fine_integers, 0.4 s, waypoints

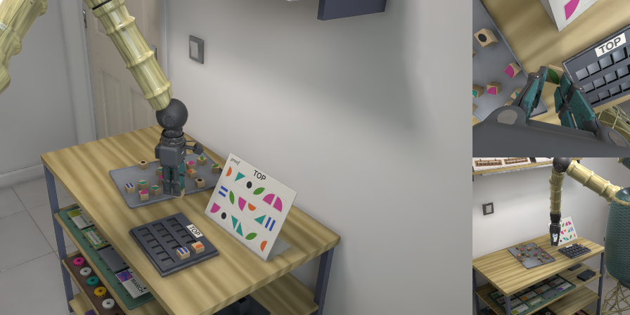R 624 -365 90, 1 0 -100, -99 -15 -1, 25. Base. Camera -412 -933 825, 83 30 -47, 36 -93 4
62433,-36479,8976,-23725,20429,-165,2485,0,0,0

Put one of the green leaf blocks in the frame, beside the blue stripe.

51641,-40910,8844,-18248,25492,-26,1503,1,0,0
